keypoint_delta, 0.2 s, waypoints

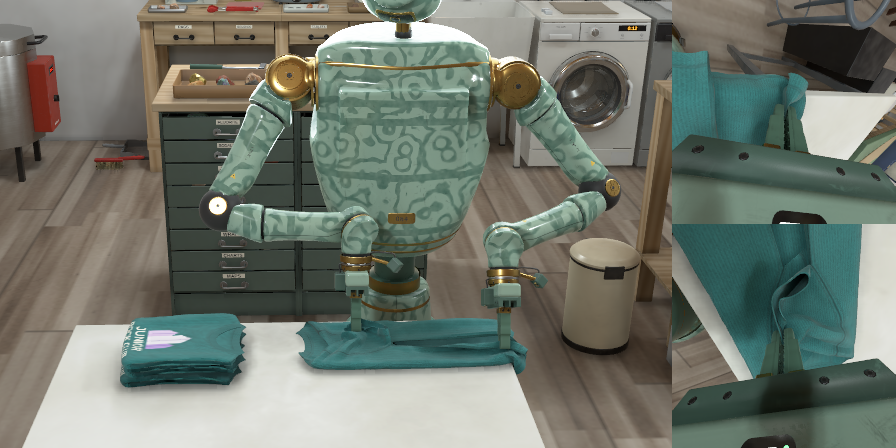R 48 986 1810, 0 96 -28, 3 -28 -96, 3. L 354 992 1747, 0 87 -49, 5 -49 -87, 3. Base. Camera 1803, 0 38 92, 100 -1 0

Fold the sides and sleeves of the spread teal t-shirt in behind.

R501507515498491469498490479 L500509517500486481500485471 B500500500
